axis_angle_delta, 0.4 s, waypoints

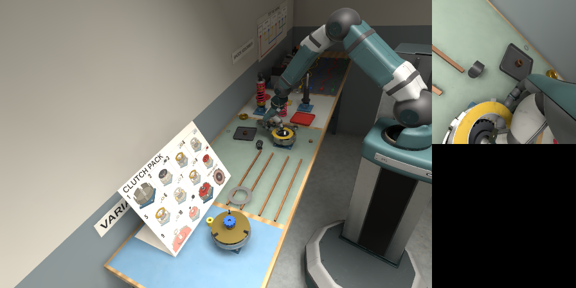R 7 -516 59, -10 35 -93, 8 -93 -36, 13, tips 17 27 107, 17 67 108, 7 43 74. Base. Camera 947 62 809, -55 -60 -59, -66 74 -13

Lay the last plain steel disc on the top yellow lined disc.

position: 0.2 1.1 0.0; rotation: 0.09 -0.01 -1.00 0.4; gripper: 1.3; thumb: 0.0 0.0 -0.1; index: 0.0 0.0 0.0; middle: 0.0 0.0 0.0
base: 0.0 0.0 0.0
